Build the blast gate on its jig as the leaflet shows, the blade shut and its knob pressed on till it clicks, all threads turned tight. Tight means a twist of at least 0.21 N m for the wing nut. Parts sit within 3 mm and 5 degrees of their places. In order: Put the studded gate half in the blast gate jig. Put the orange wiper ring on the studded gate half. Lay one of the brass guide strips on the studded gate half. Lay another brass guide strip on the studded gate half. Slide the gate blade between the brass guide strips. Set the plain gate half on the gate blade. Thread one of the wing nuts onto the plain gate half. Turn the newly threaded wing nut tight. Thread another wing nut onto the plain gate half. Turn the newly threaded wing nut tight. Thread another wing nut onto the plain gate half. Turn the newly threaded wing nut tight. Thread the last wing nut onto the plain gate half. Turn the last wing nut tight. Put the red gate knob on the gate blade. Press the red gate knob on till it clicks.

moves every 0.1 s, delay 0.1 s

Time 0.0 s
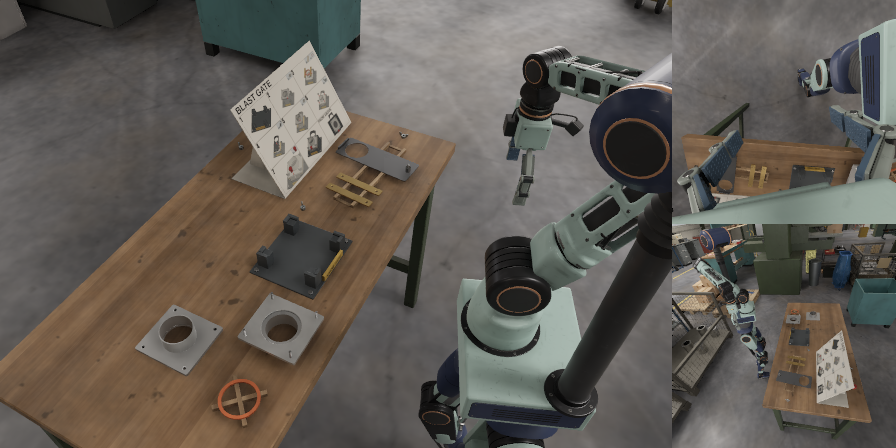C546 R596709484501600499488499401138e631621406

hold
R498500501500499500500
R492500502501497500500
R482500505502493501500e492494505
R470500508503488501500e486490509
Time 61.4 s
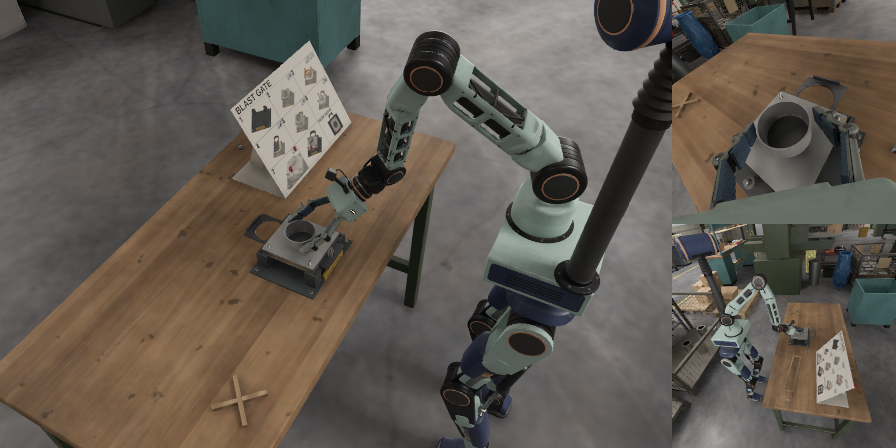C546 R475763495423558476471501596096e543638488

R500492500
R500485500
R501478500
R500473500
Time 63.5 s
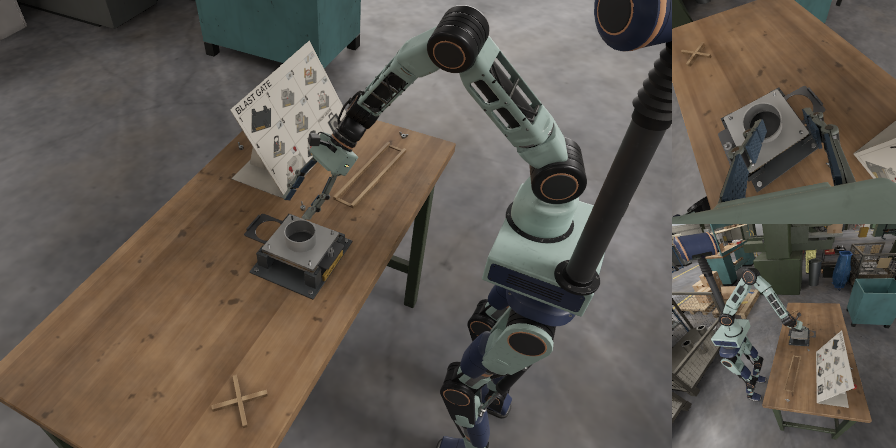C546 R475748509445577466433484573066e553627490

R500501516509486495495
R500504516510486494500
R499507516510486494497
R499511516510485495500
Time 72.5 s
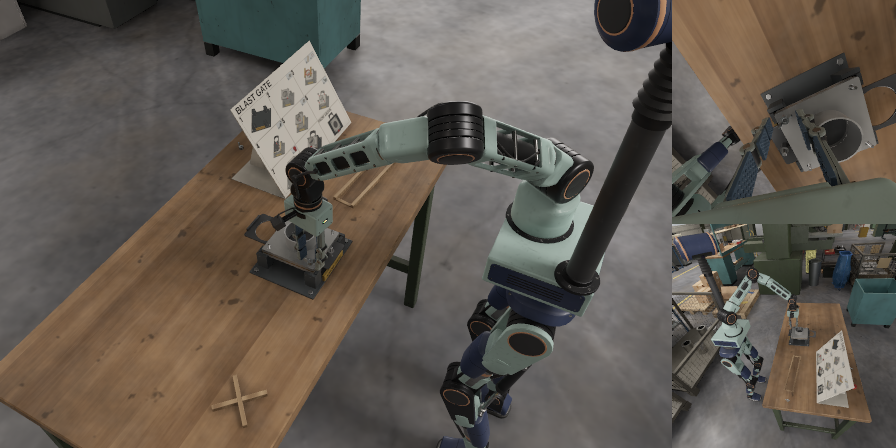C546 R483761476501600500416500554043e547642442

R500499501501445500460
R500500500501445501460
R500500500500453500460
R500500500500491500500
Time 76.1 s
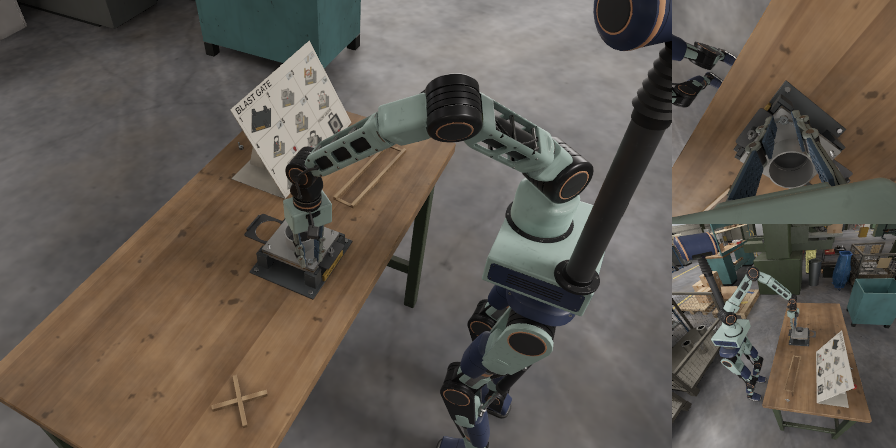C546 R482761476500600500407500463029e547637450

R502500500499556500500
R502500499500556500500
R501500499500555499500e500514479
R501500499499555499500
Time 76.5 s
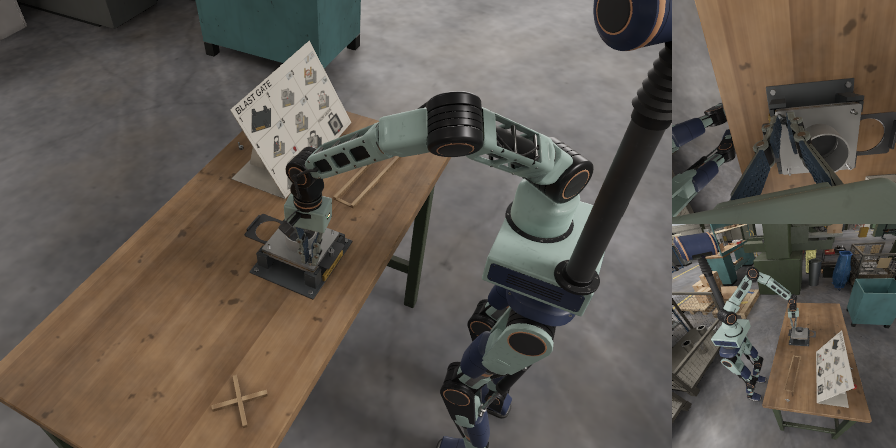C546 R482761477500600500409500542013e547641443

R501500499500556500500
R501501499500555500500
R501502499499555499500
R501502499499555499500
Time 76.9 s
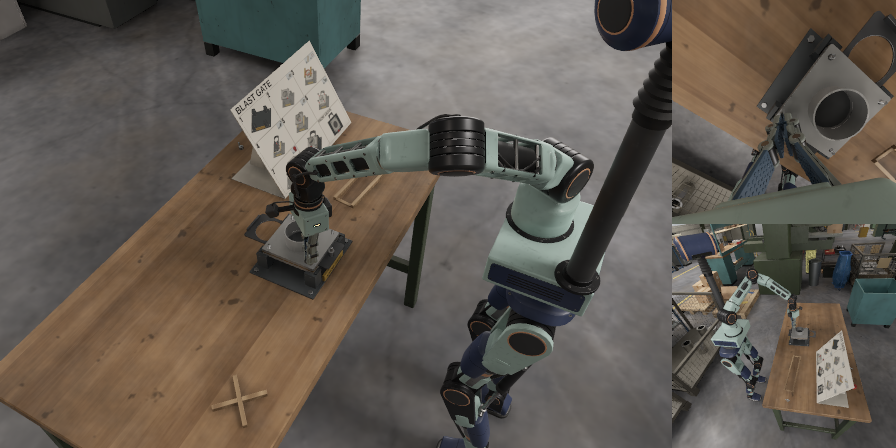C546 R483761477500600501470499595002e547647435

R501502499499548500537e499515486
R501502499500509500500
R500502500501467499500
R500502500501447499500
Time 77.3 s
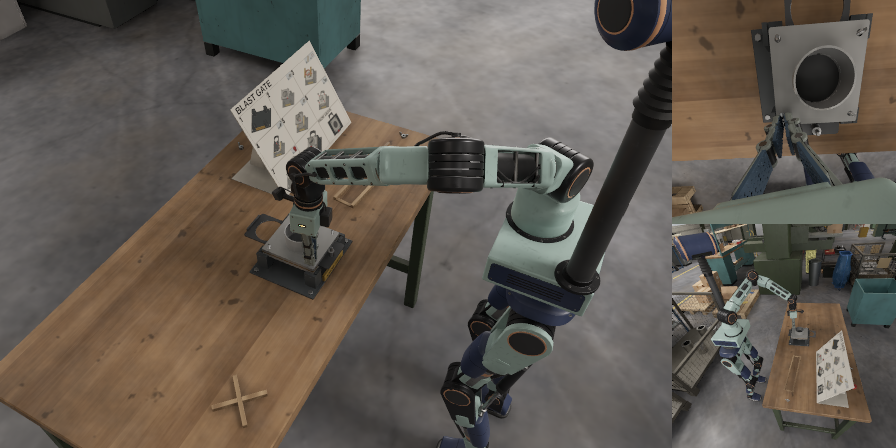C546 R483761476500600500524500597011e547651431

R499502501500444500500
R499500500500445500500
R500499501500445501500
R500499500500445501500e501488514
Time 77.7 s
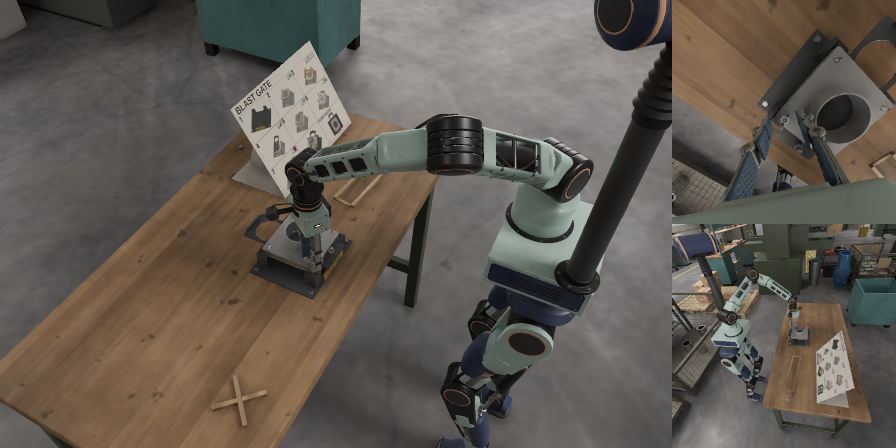C546 R483761476501600500446500584043e547645437

R500499500501445500500
R499500500501445500500
R499500501500445500460
R500499501500445500460
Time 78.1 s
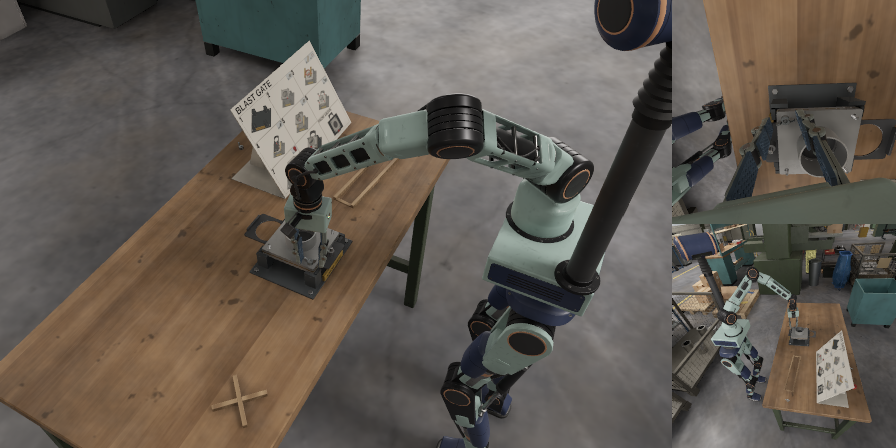C546 R483761476501600500401501516043e547640444

R500499500500453500460
R500500499500492500467
R501500500500533500500
R501500499500552500500
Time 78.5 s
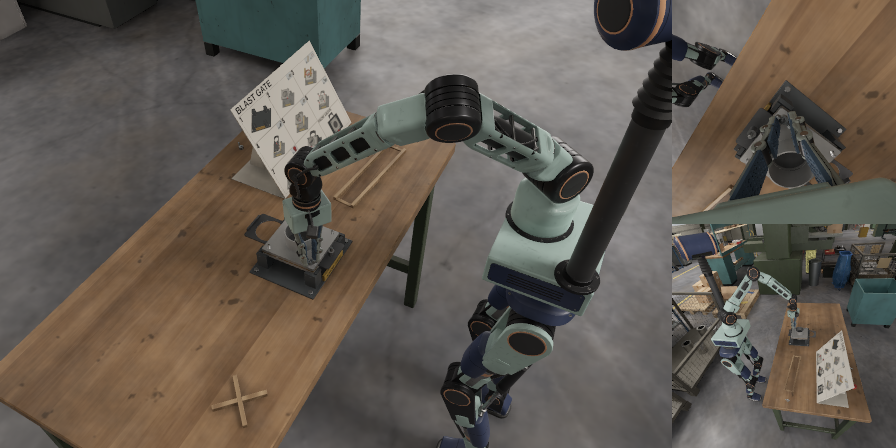C546 R482761477501600500407501463013e547637450

R501502500499556500500
R501502500499556500500e500514479
R501502500500557499500
R502502500500556499500
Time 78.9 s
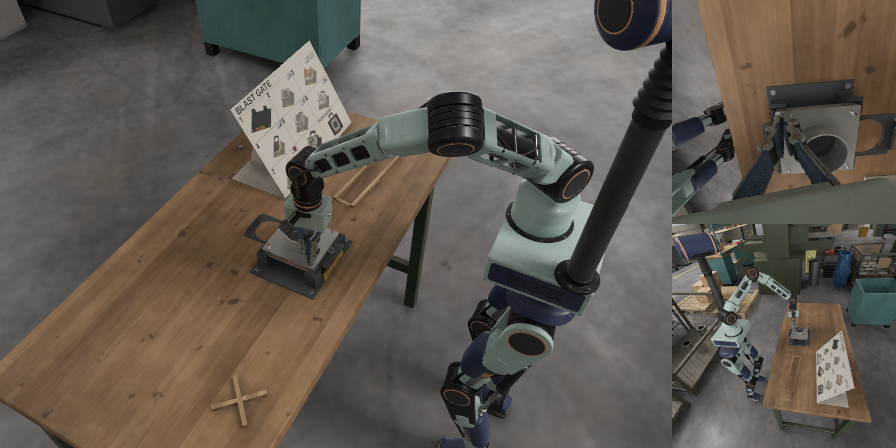C546 R482761477500600500409500541002e547642442

R502502500499557499500
R502502499500557499500
R502502499500557499500
R502503499500557499500
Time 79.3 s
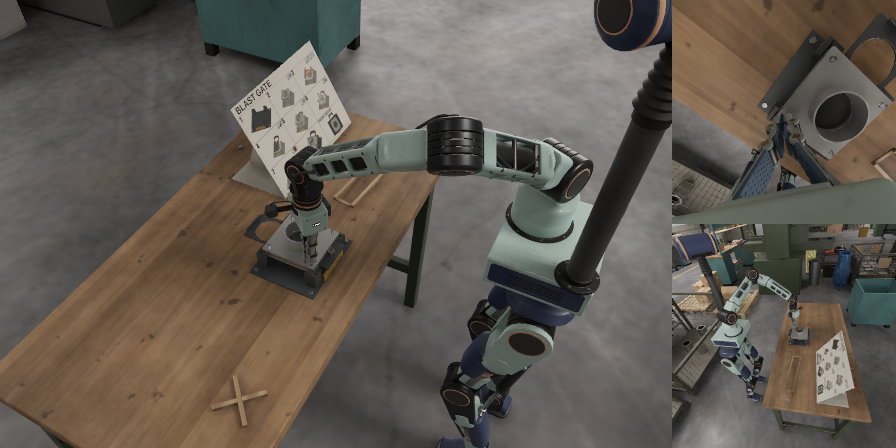C546 R482761477500600500468500595002e547647435

R502503499500552499500
R502503499500533499500e500512489
R502503499500512499500
hold
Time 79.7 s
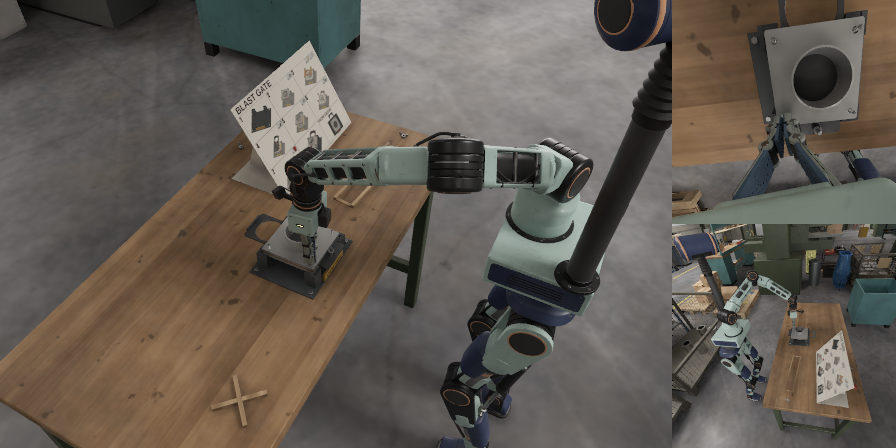C546 R482761477500600500536500593002e547652430

hold
R502502499500477499537
R502502499500454500500
R501501500500446500500
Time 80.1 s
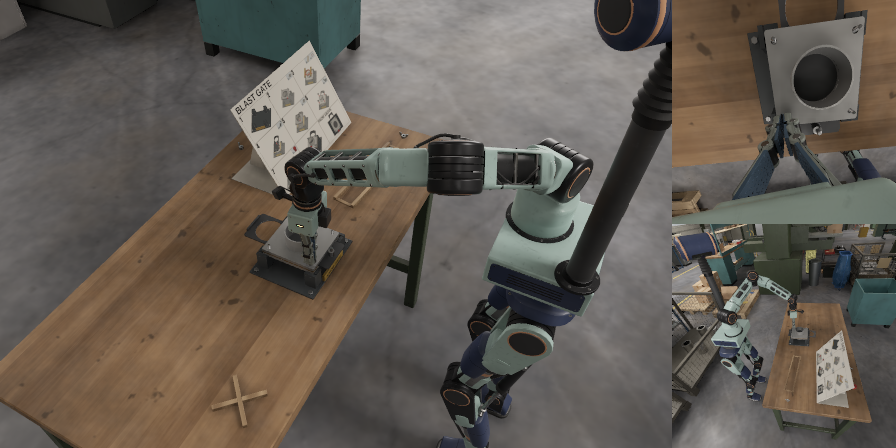C546 R482761477500600501534499594002e547652431

R500502501500445500500
R499501501500445500500e499489513
R499499500501446500500
R500499499501445501500
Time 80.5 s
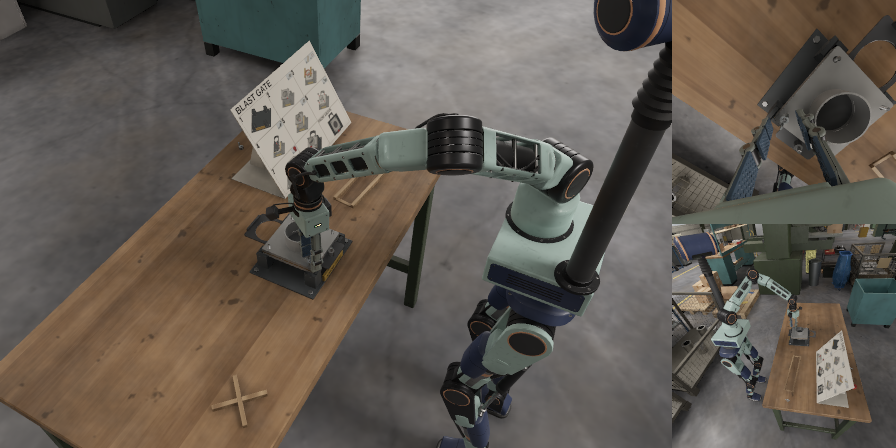C546 R483761477501600500446501584043e547646437

R499499500500445500500
R500499501500445500500
R500500500500446500460
R500500500500445500460
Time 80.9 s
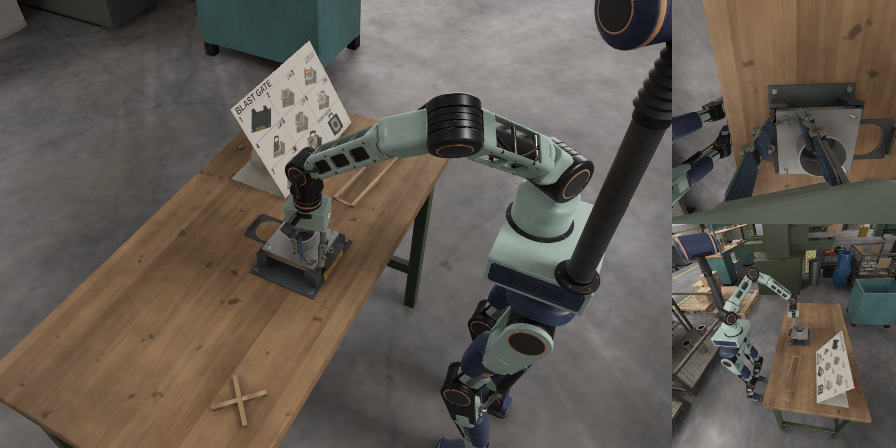C546 R483761477501600500401501516043e547640444

R499500500501453500460
R501500500500491500500
R501499500499533500500e501506487
R501499500499552500500
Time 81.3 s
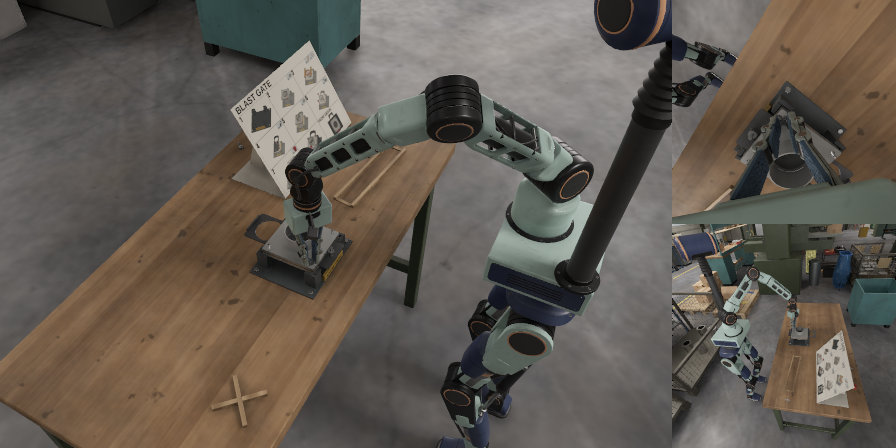C546 R483762476501600500409501458015e547637450

R501500500500556500500
R501500500500555500500
R501500500500555499500
R502500500500557499500
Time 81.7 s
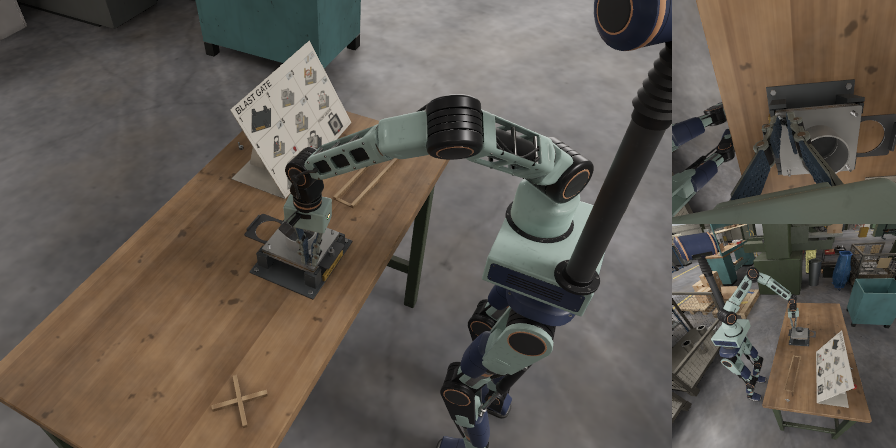C546 R482761476500600500408500540012e547642442

R502500500500556499500
R502500500499556499500e500516482
R503500500499555499500
R502502499500557499500
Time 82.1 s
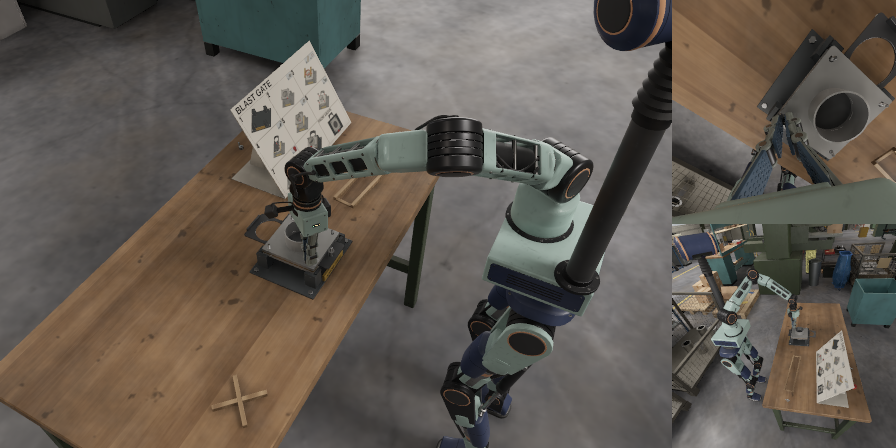C546 R482761477500600500459500591007e547647435

R502502499500549499537
R502502499501510500500
R502502499501468500500
R501501499500448499500
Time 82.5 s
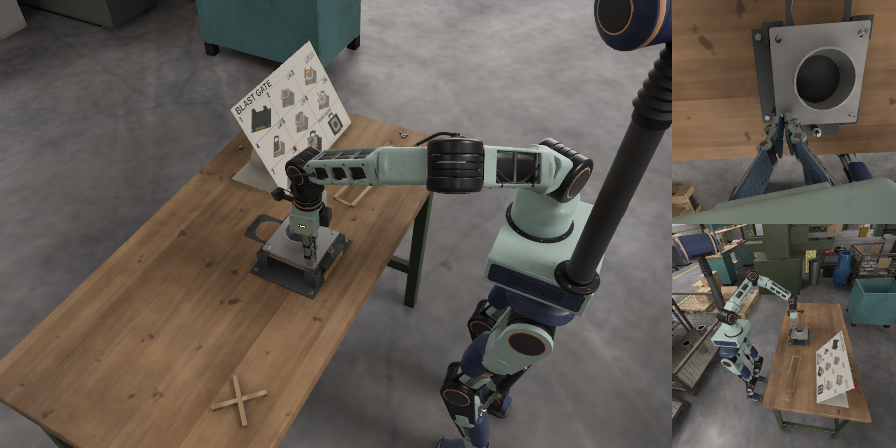C546 R482761477500600500523500597009e547651431

R500502501501443499500e499489513
R498500501501444500500
R500499500500446500500
R500499500500445500500
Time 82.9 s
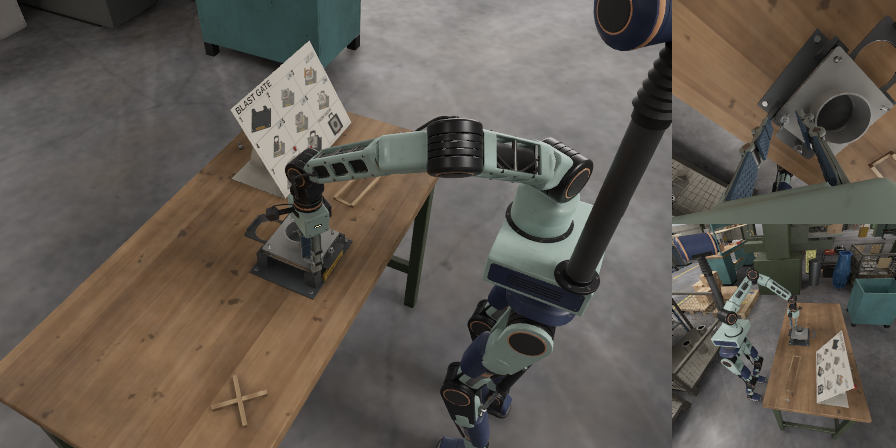C546 R483762476501600501446500584043e547646437

R500500500500444500500
R500500500500445500500e500490515
R499499500500446501460
R499499500500445501460
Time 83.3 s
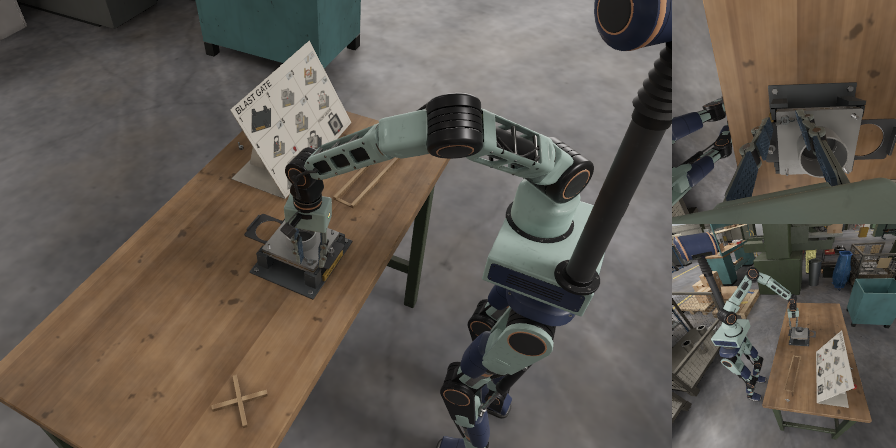C546 R483762477501600500401501516043e547641444

R500500501501453500460
R500500500500492500500
R501500500499533500500
R501500500499552499500
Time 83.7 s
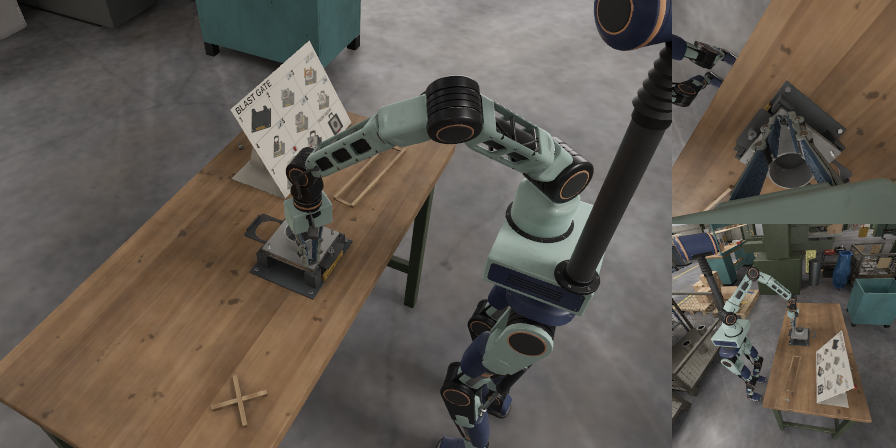C546 R483761476500600500407500463013e547638449

R501501500500556499500
R501501500500557499500e500514478
R502502500499556500500
R502502500499555500500
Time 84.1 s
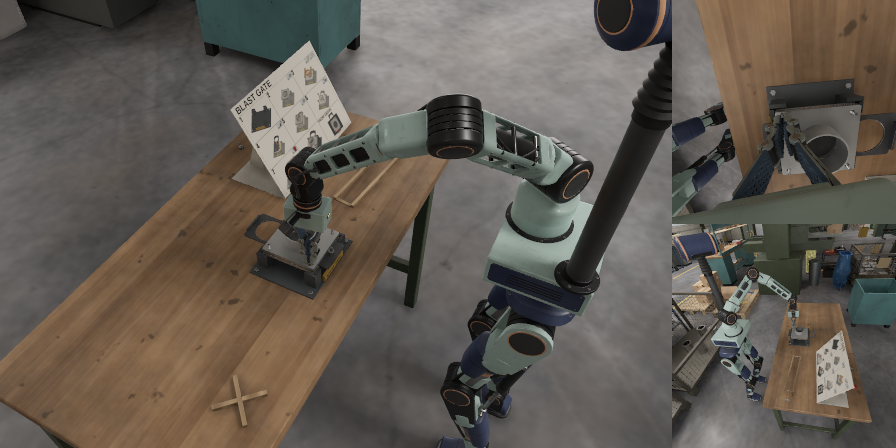C546 R482761476500600500409500541002e547642442

R502502500499556499500
R502502499499557499500
R502502499500556499500e500517482
R502502499500555499500
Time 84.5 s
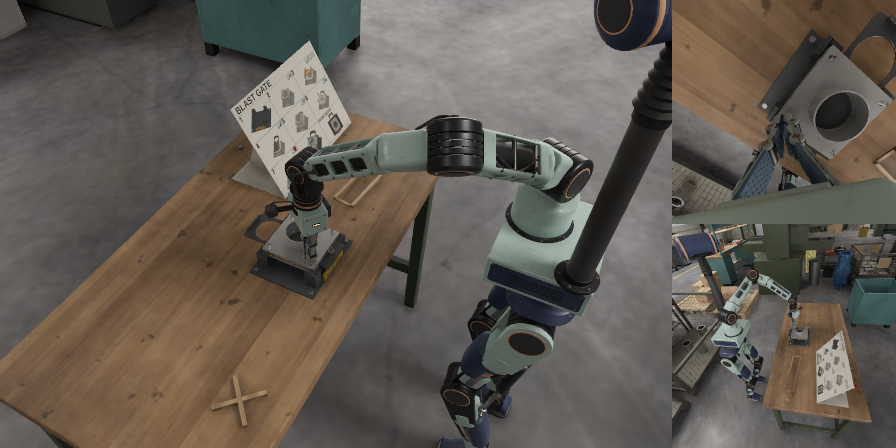C546 R482761477500600500470500595002e547647435

R503502499500552499500
R503502499500533499500
R502502499500512499500
hold
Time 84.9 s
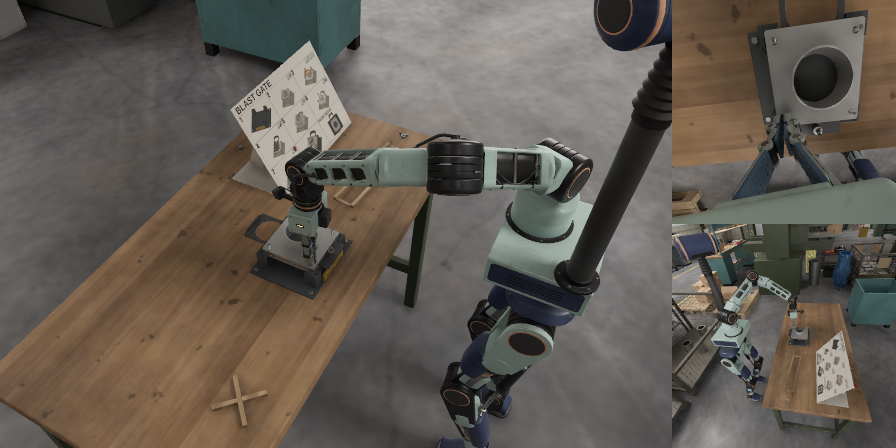C546 R482761477500600501537500593002e547652430

hold
R502502499500477499537
R502502499500454499500e500491509
R502501499500446499500
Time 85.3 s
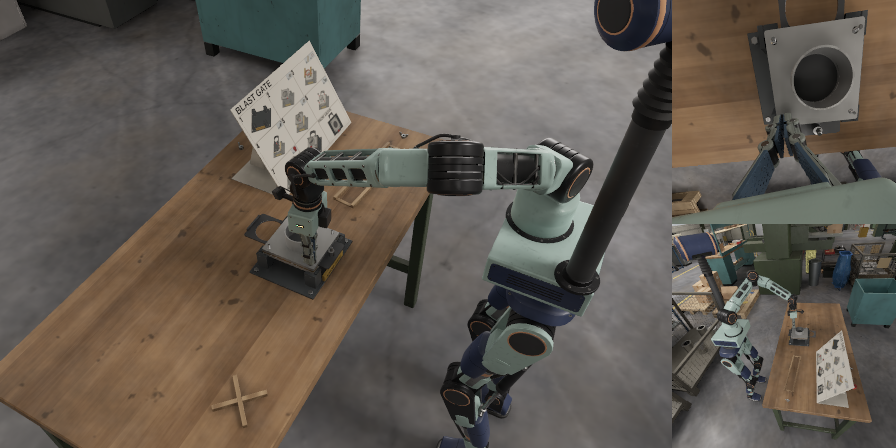C546 R482761477500600501525499597004e547652431

R500501500500445500500
R499501501500444500500
R500500500500444500500
R500499499500446500500e500488514
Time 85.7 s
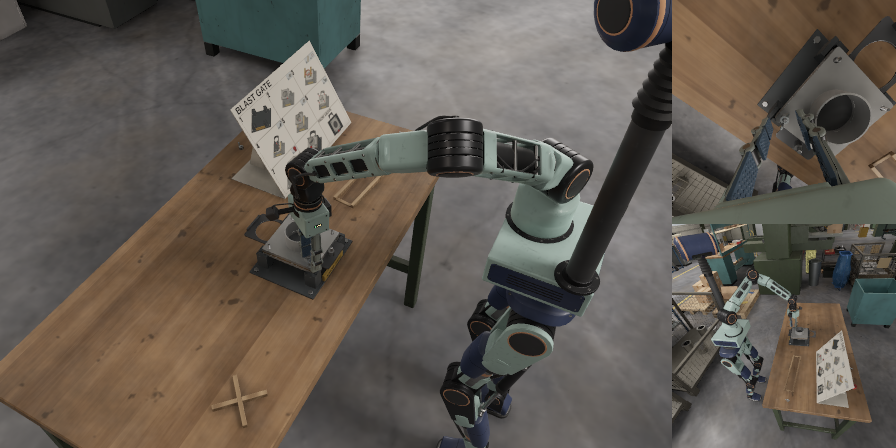C546 R483762477501600500445500584043e547646437

R499499500500445501500
R499500501501446501500
R500500501501444500460
R500499500500444500460
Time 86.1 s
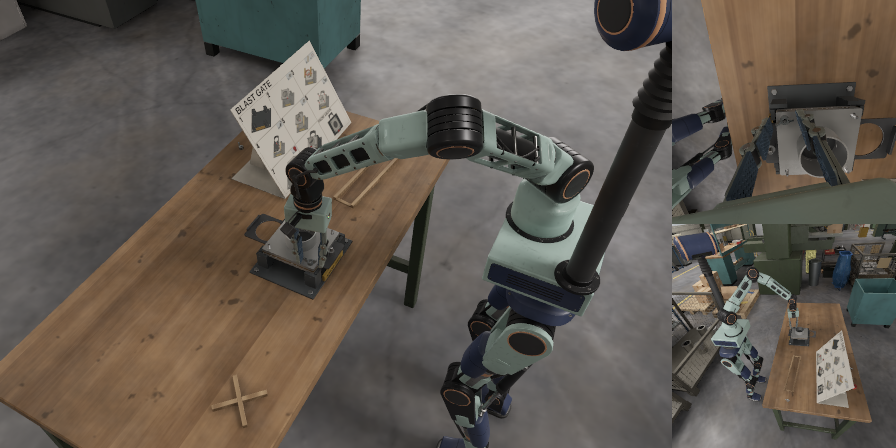C546 R483762477500600500401500517043e547641444

R499499500500452500460
R500499500500492500500e500500500
R501500499500534500500
R501501499500552500500
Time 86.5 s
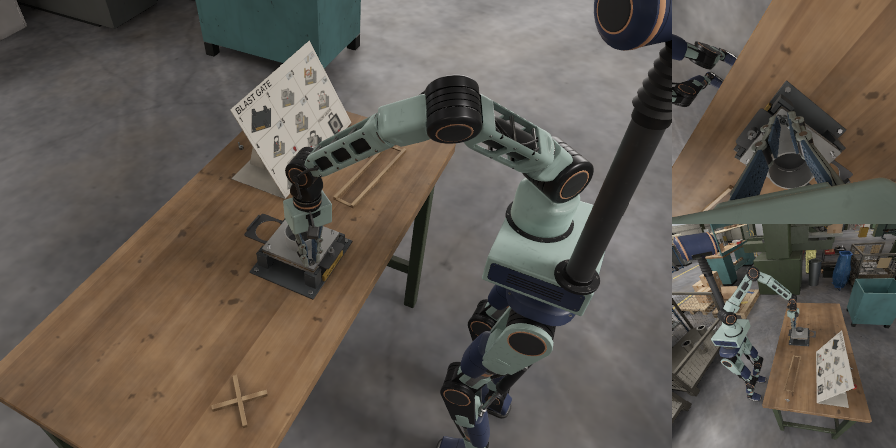C546 R482761477500600500407500463009e547638449

R501501499499555500500
R501501499499556500500
R501501499499555499500
R501501499499556499500e499515481
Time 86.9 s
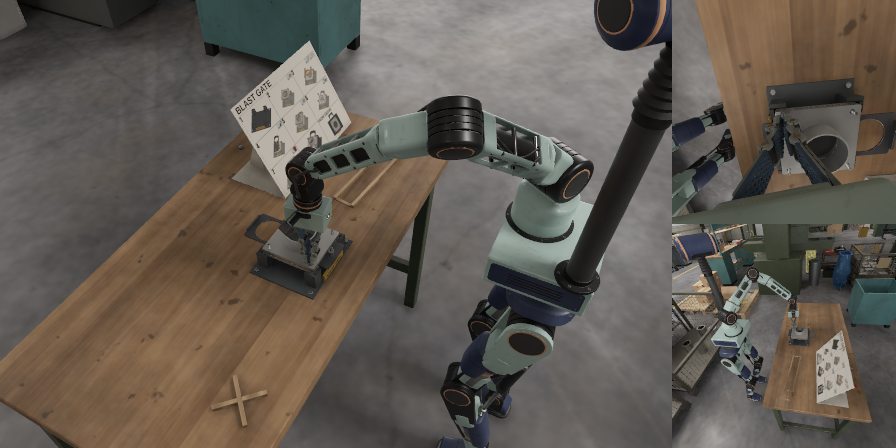C546 R482761477500600500405500531003e547642442

R502502499500555500500
R502502499500555500500
R502502499500555499500
R502502499499555499500
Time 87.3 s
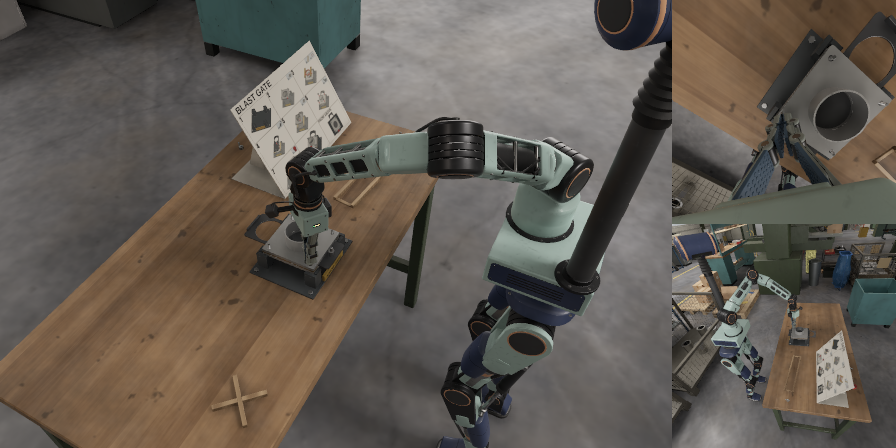C546 R482761477500600500470500595002e547648434

R502502499499548499537
R502502499500509499500e500506496
R501502499501468499500
R500501500501448500500
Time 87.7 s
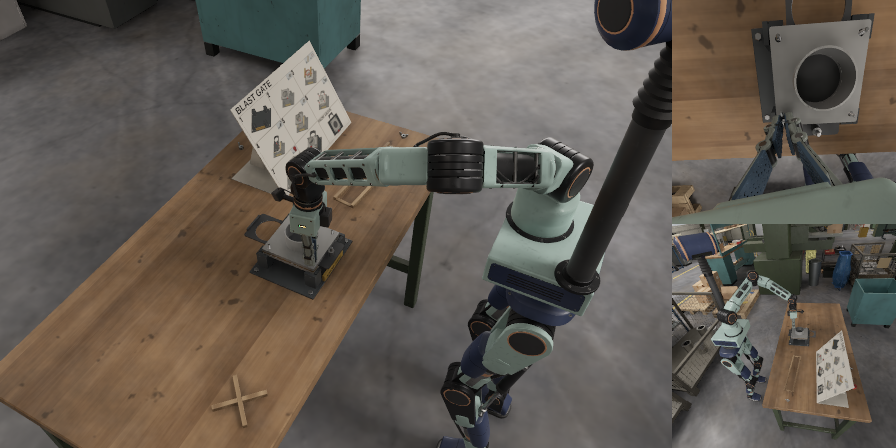C546 R483761477500600500523500597012e547652431

R499501501500444500500
R500499500500445500500e499488514
R500499500500445500500
R500500500500445500500
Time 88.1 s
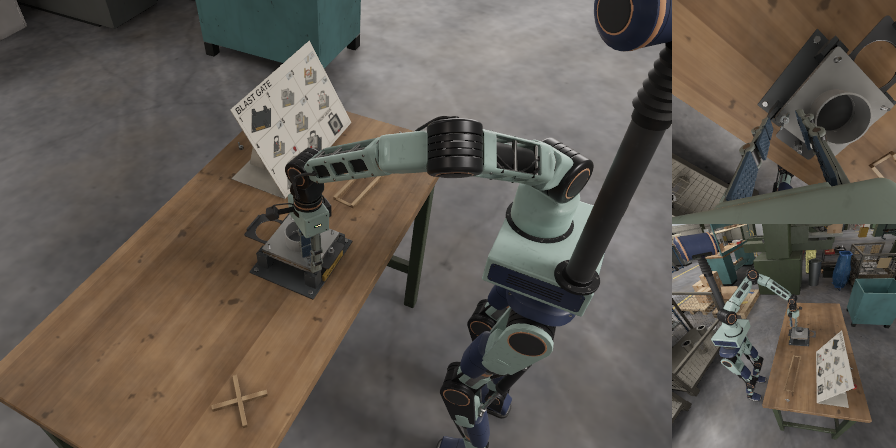C546 R483761476500600500445500584043e547646436

R499499501500445501500
R499499500501445501500
R500499500501444500460
R500500500500444500460
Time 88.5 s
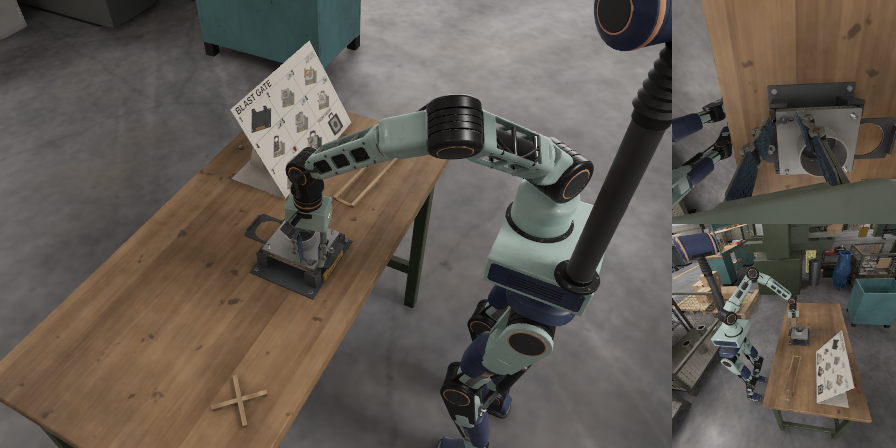C546 R483761476500600500401500516043e547641444

R499500501500453500460e500493514
R500500500500491500465
R501500500500533500500
R501500499499552500500
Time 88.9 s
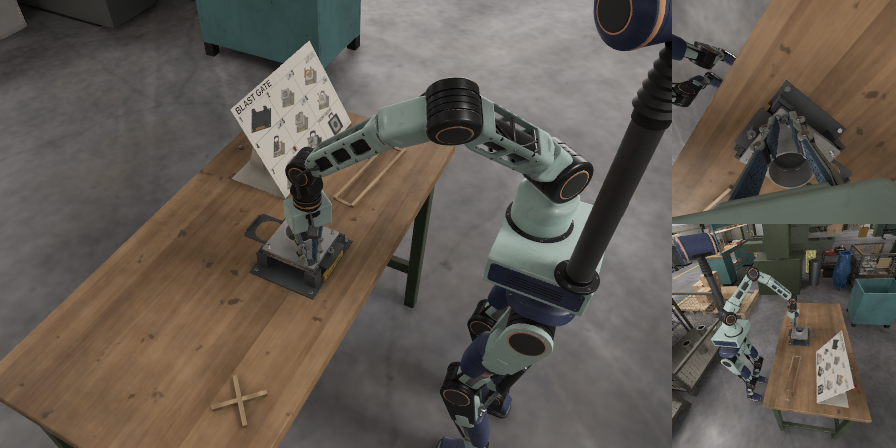C546 R482761477500600500407500463012e547638449

R501501500499556499500
R501501500499556499500
R501501500500555499500e500514480
R502501499500557499500
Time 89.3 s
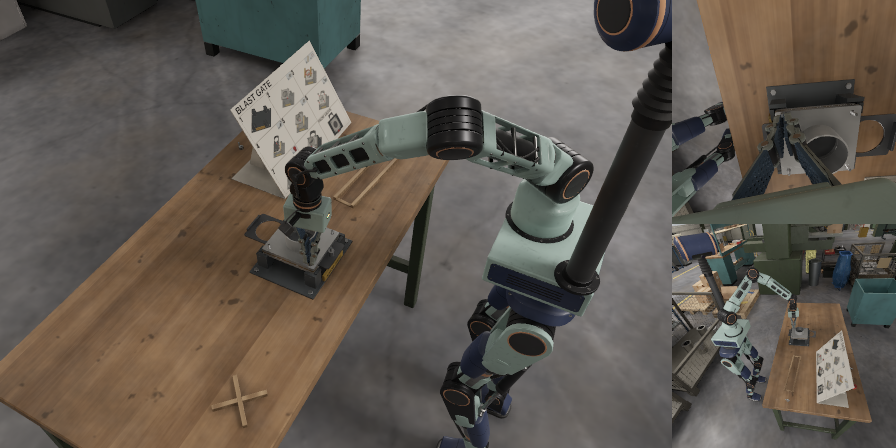C546 R482761477500600500408500540003e547642442

R502502499500556499500
R502502499500556500500
R502502499500555499500
R502502499499556499500e500517483
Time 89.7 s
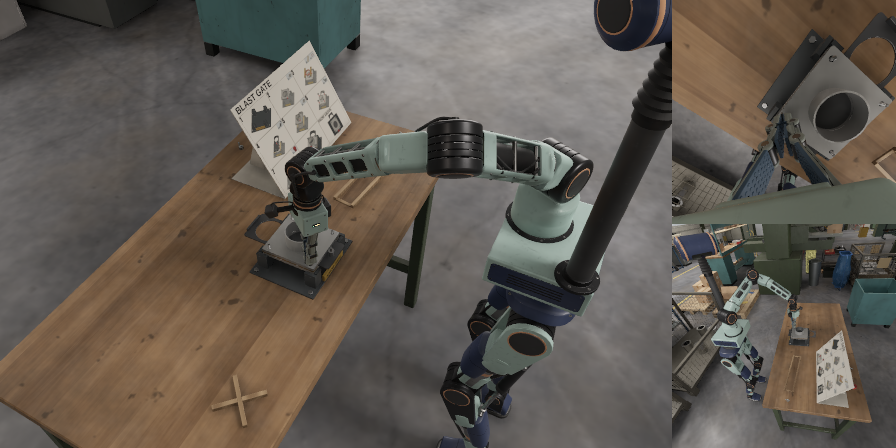C546 R482761477500600500469500595002e547648435

R502502499499552499500
R502502499500532499500
hold
hold
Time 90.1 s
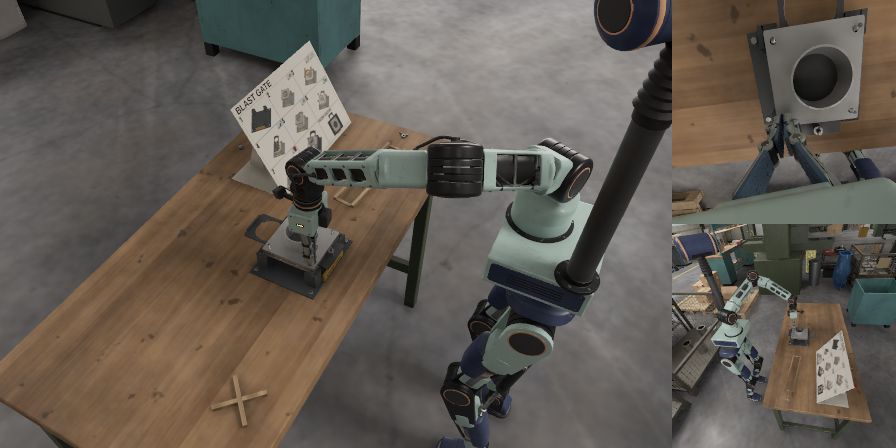C546 R482761477499600500538500593002e547653429

R502502499500500499500
hold
hold
R502502499500476499537
R502502499500453499500
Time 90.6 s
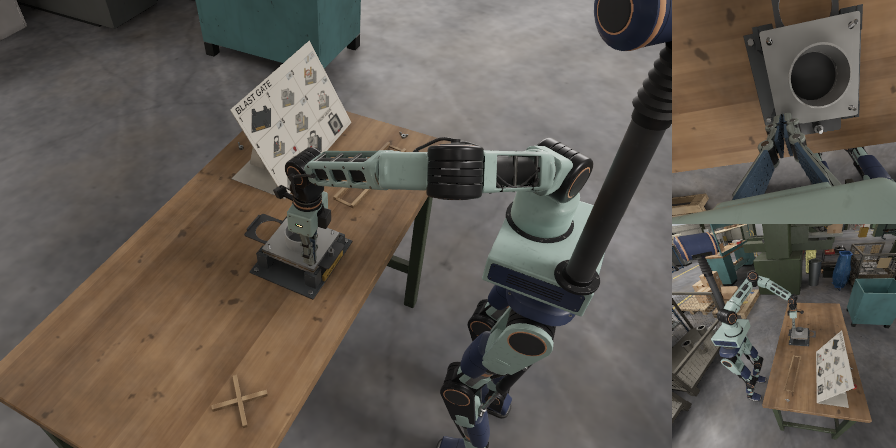C546 R482761477500600501535500594002e547653429

R502502499500445499500
R500500500500444500500
R499501501500444501500e500488513
R499499501500445501500
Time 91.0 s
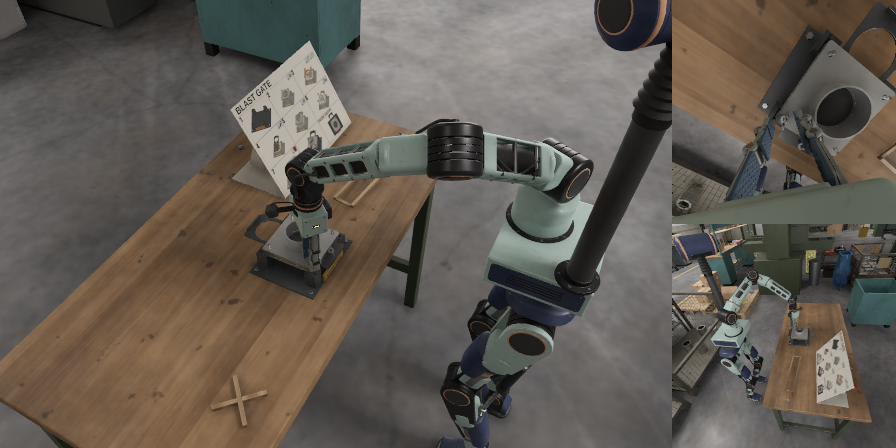C546 R483762476500600500455500589043e547648435

R500499500501445500500
R500499500501445500500
R499500500500444500500
R500499500500445500460
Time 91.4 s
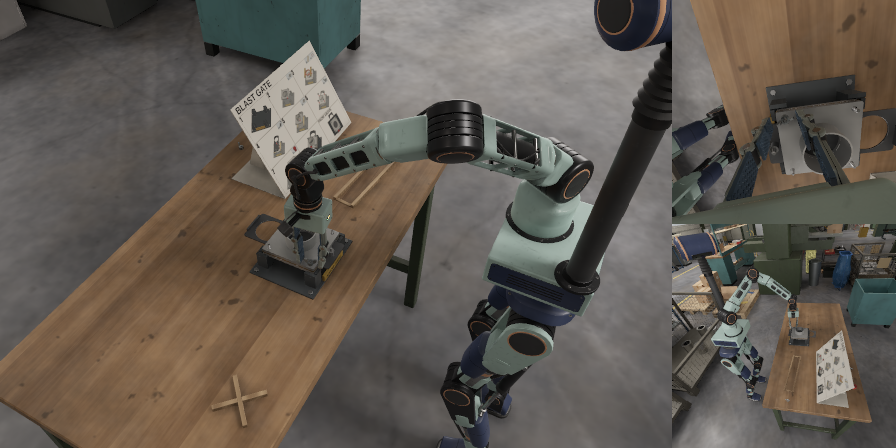C546 R483761476501600500403501526043e547642441

R500499500501445500460
R500500500500452501460
R499500500500479500464
R500500501500510500500
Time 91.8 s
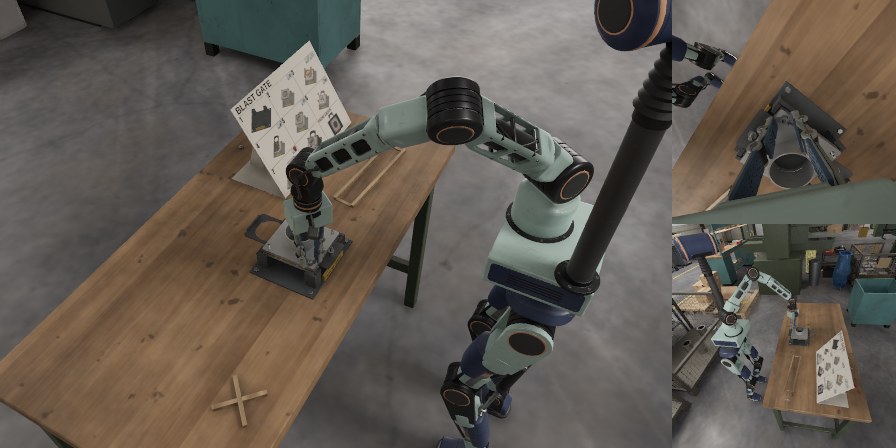C546 R483762476501600500411500455021e547638449

R500500500500524500500e500505489
R501500500500527500500
R501501500500528500500
R501501500499527500500
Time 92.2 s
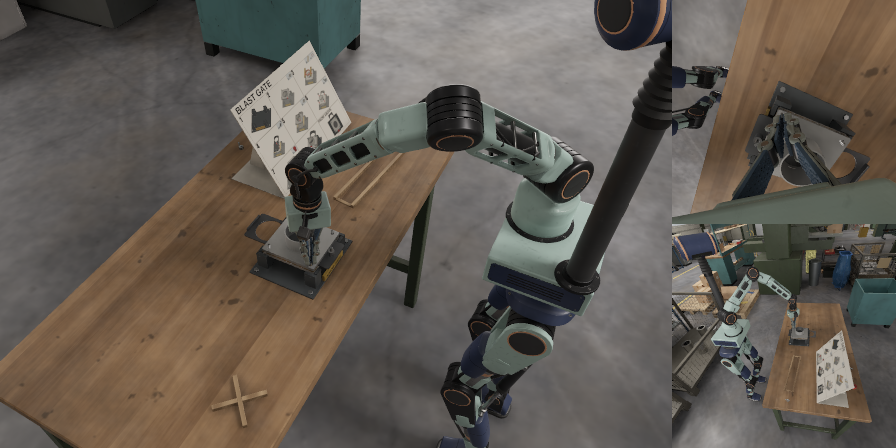C546 R482761476500600500401500487003e547639446

R501501500499527500500
R501501500500526499500
R501501500500517499500
hold
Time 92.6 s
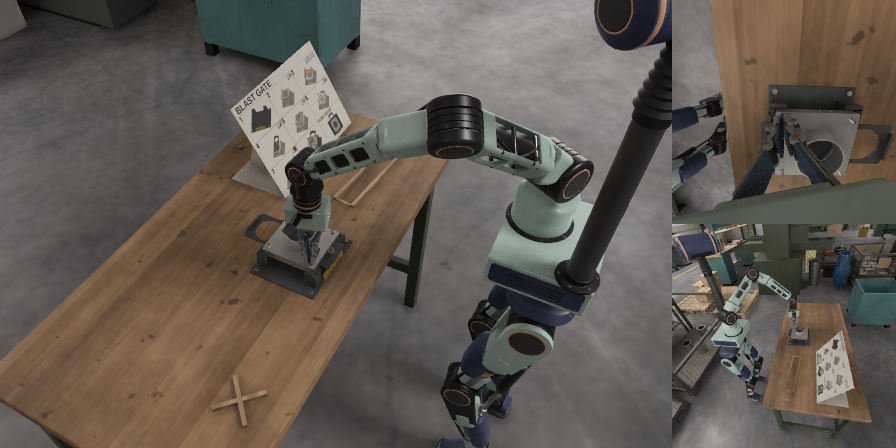C546 R482761476500600500403500522002e547641443

hold
R502501500500502500537
hold
hold
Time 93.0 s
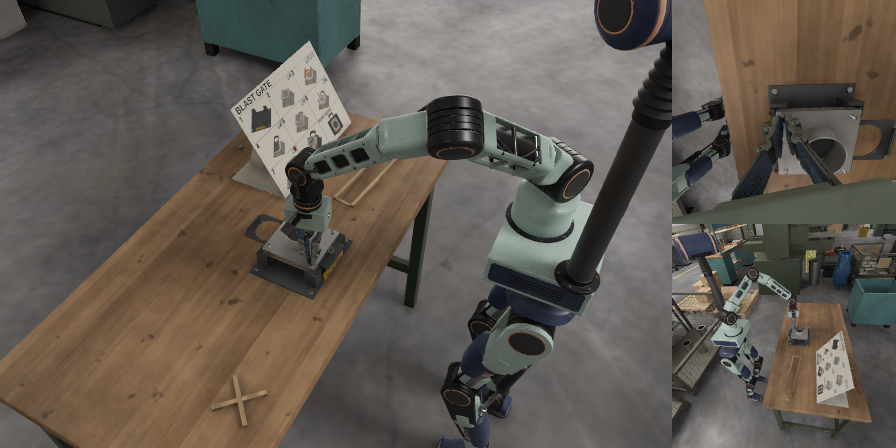C546 R483761476500600500403500525012e547641443

R499500500
hold
hold
R500498500
